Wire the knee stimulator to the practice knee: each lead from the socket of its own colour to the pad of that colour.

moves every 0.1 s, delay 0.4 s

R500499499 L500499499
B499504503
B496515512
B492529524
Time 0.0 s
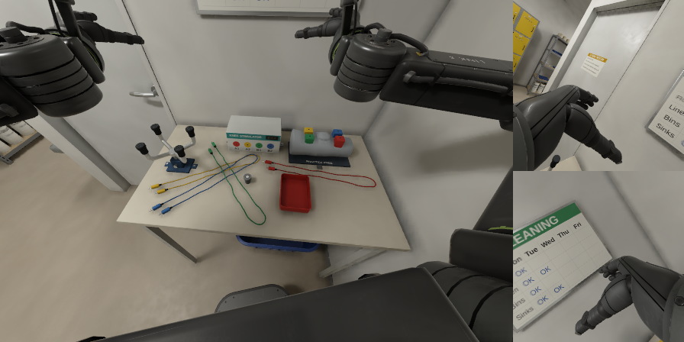C551 R533522366443511581578479558080t513490603i518589604m503590605r489590602l476588586e609531292 L434521352532518593591523465081t513510603i518411604m503411605r489410602l476412586e383527258 E490551

L493500495 B488543535
B484553543
B482558548
R499499497 B482559548
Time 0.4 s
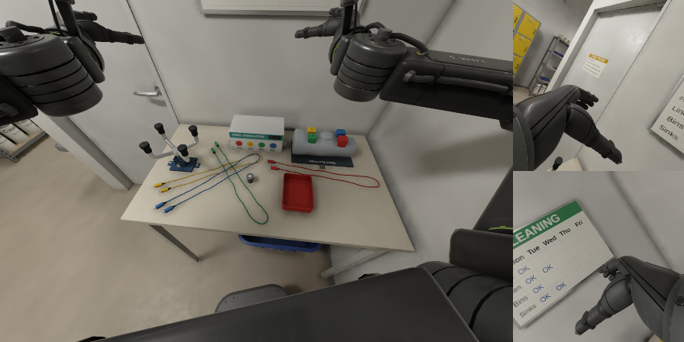C552 R532522366442511581579480559080t513490603i518589604m503590605r489590602l476588586e606531291 L434521352532519593591523464081t513510603i518411604m503411605r489410602l476412586e380527257 E490551

B484555545
B486547539
B489535530
B494522518
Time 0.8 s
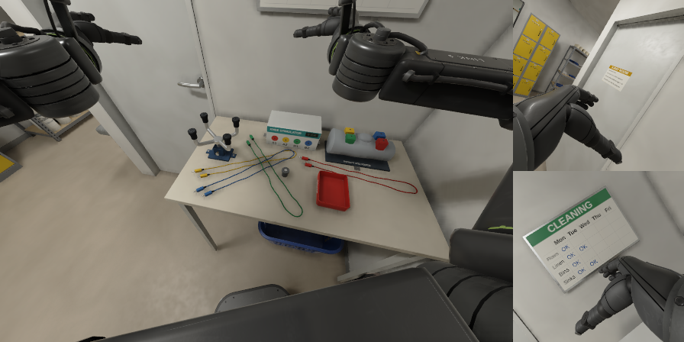C551 R533521366443512581578479559080t513490603i518589604m503590605r489590602l476588586e610531292 L434521352532518593591522465081t513510603i518411604m503411605r489410602l476412586e384527258 E490551

hold
hold
hold
hold
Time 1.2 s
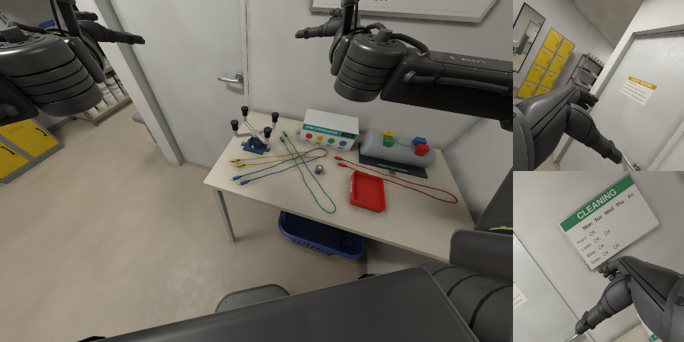C551 R533521366443512581578479558080t513490603i518589604m503590605r489590602l476588586e611532293 L435521353532518593591522464081t513510603i518411604m503411605r489410602l476412586e385527259 E490551

hold
hold
hold
hold
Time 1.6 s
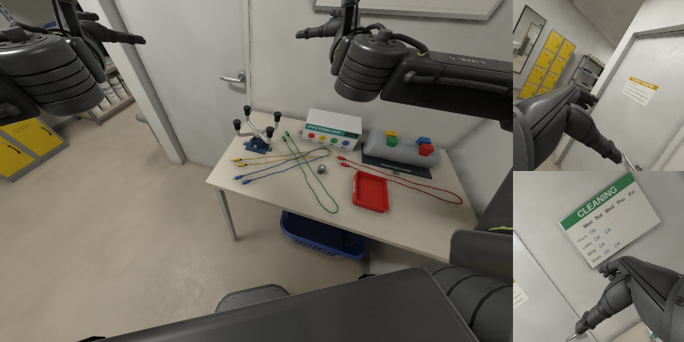C552 R533522366443511581579480558080t513490603i518589604m503590605r489590602l476588586e608531292 L434521352532519593591523464081t513510603i518411604m503411605r489410602l476412586e381527258 E490551

hold
hold
hold
hold
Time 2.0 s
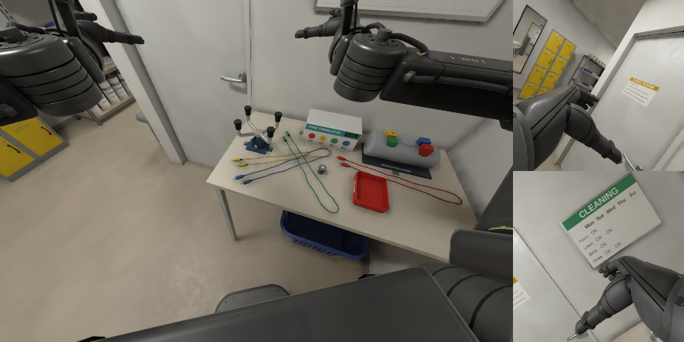C551 R533521366443511581578479558080t513490603i518589604m503590605r489590602l476588586e609531292 L434521352532518593591523464081t513510603i518411604m503411605r489410602l476412586e383527258 E490551

hold
hold
hold
Ri499500500m500489500r500496501
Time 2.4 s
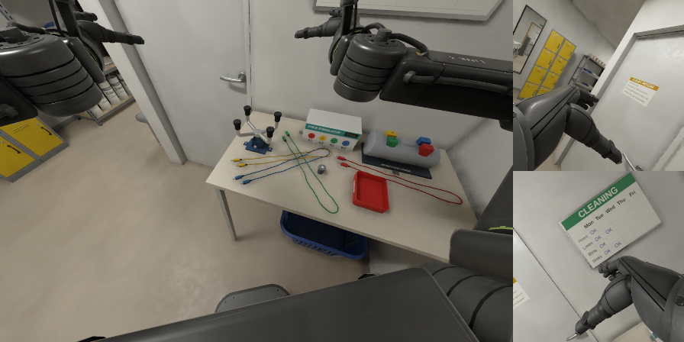C551 R533522366443511581578479558080t513490603i518589604m503590605r489590602l476588586e609531292 L434521352532518593591523464081t513510603i518411604m503411605r489410602l476412586e383527258 E490551

Ri497500500m500467492r500476499l501487505
Ri496500500m501453473r501450481l504461502
Ri496500500m502462461r502452459l506448481
Rm502482468r502473457l504462461
Rr501494474l502485465
Rl500499484
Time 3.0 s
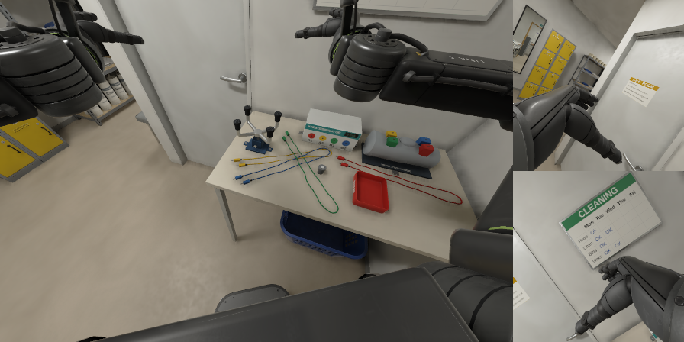C551 R533522366443511581578479558074t513490603i516589604m503565601r489572603l477579590e609531292 L434521352532518593591523464081t513510603i518411604m503411605r489410602l476412586e383527258 E490551

Rm500500498
R499505499499498499500t500504501i500491501r500500499l501501498
R497519501496493498500t500510501i500486501
R494539503492487496500t500512501i500485501
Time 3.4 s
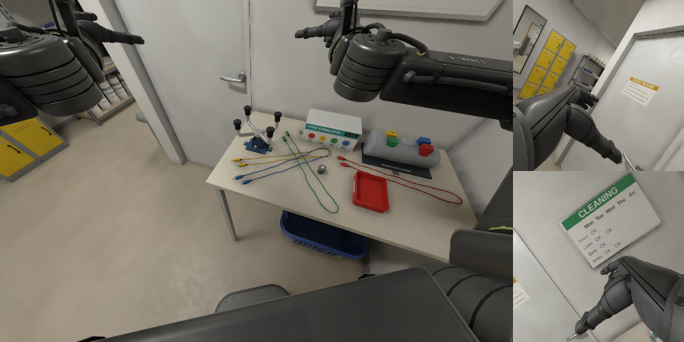C551 R533522366443511581578479558060t513489603i513589604m505537564r491534557l482532553e609531292 L434521352532518593591523464081t513510603i518411604m503411605r489410602l476412586e383527258 E490551

R490560506487480492500t500513500i500487500l500500499e512519491
R488575508482475488500t500512500i500487500e511519491
R485585508480472483500t500512500i500488500e508516494
R482589507479470480500t500511500i500495500e503512500
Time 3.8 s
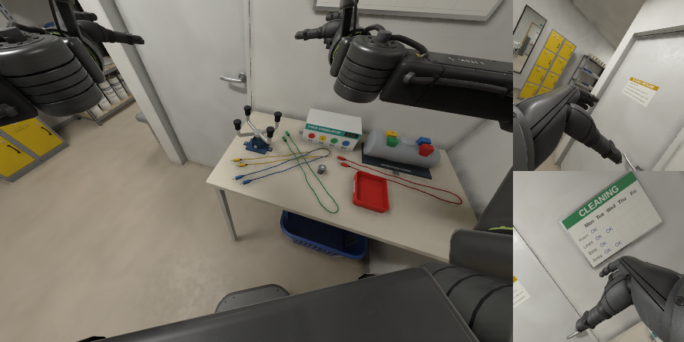C551 R532524367440514579576479561048t513497605i513577605m505537563r491534556l482533551e610533292 L434521352532518593591523464081t513510603i518411604m503411605r489410602l476412586e383527258 E490551

R480592505481469478500t500510500i500495500e497508507
R478592503483469478500t500500499e488504516
R476593501486469480500t501516496i503478494m500500498r500500498l500500499e483503522
R473592498490468482500t500502500i500499500m500499500r500500499l501500500e475504529
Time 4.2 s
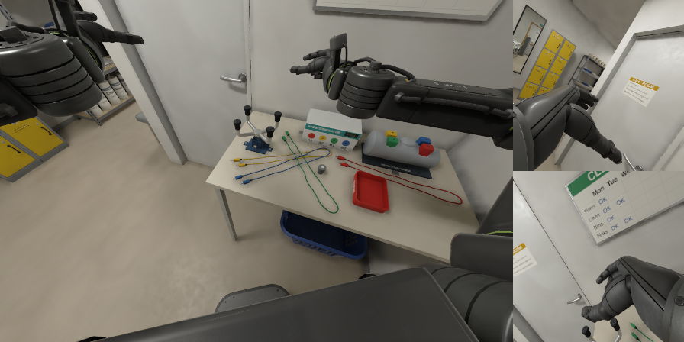C551 R527548369426535558556484581025t513512605i513562605m505537562r491534556l482533550e613539290 L434521352532518593591523464081t513510603i518411604m503411605r489410602l476412586e383527258 E490551

R470592493492468485500t499502501m500500501l501500500e470508533
R466589485494467488500r500500501e464512536
R460584475496467490500e461516536
R457577469497468491500
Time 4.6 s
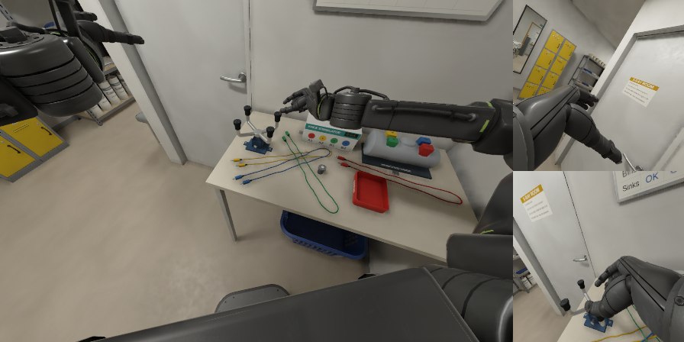C551 R520577369423559524523491597007t513523603i514548603m505537561r491534555l482533550e609540295 L434521352532518593591523465081t513510603i518411604m503411605r489410602l476412586e383527258 E490551

R458569467498471491500
R464560471499476491500
R474549479500482493500
R484538487501488494500
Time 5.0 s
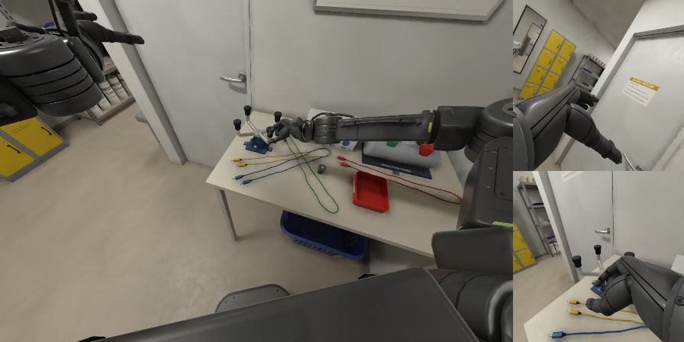C551 R510604364428570494488496599013t512521605i513558605m505537563r492534556l483533550e598545305 L434521352532518593591523465081t513510603i518411604m503411605r489410602l476412586e383527258 E490551

R492523494
hold
R499503498
R500500498500500500500
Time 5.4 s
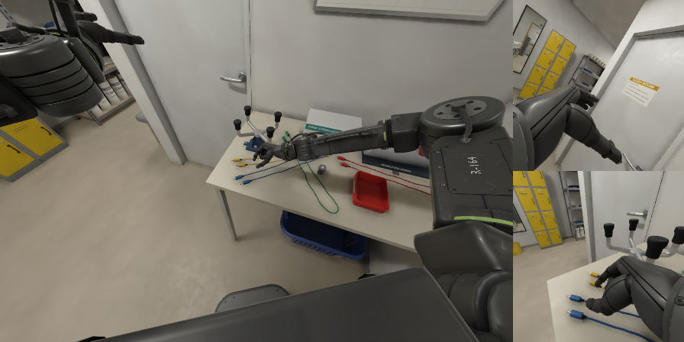C551 R500623355439575476463499593013t512521605i513558605m505537563r492534556l483533550e588550312 L434521352532518593591523465081t513510603i518411604m503411605r489410602l476412586e383527258 E490551

hold
hold
hold
hold
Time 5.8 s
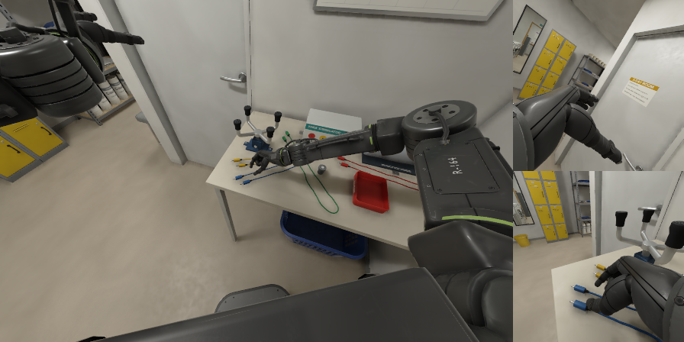C551 R498628354441577474460500591013t512521605i513558605m505537563r492534556l483533550e586552313 L434521352532518593591523464081t513510603i518411604m503411605r489410602l476412586e383527258 E490551

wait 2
R497505496
R494512493
R490520491
R488525490
R488527490
R489527490
